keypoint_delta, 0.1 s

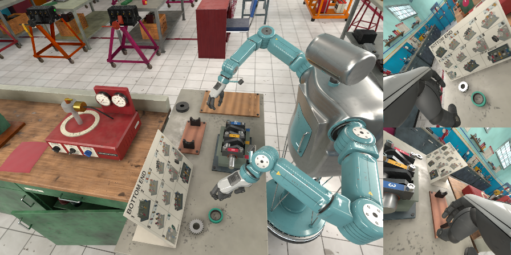R 80 786 969, 0 100 0, -82 0 -57, 27, tips 15 26 125, 24 68 125, 6 68 125. L 75 736 393, 0 100 0, 97 0 26, 31, tips 16 -15 108, 16 -79 109, 6 -44 74. Base. Camera 938, -5 70 71, 100 7 0

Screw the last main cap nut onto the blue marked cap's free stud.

R491524552503500505496500499t500500500i500500500m500500500 L500500500495500499504500502t500500500i500500500 B500500500
